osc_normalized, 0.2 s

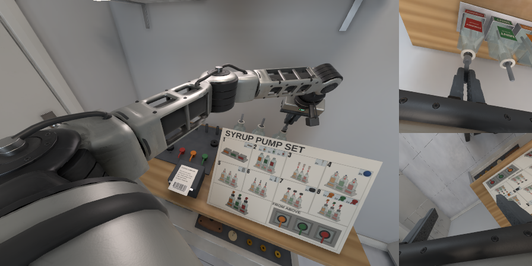R 371 -284 432, 0 0 -100, 0 100 0, 110. L 671 113 238, 41 15 -90, -36 93 0, 8. Base. Head 44 40. Camera 101 60 542, 55 54 -64, 70 -71 0

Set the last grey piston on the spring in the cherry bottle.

[0.000, 0.000, 0.000, 0.000, 0.000, 0.000, -1.00, -0.004, 0.004, -0.033, 0.000, 0.000, 0.000, 0.91, 0.000, 0.000, 0.000, 0.000, 0.000]
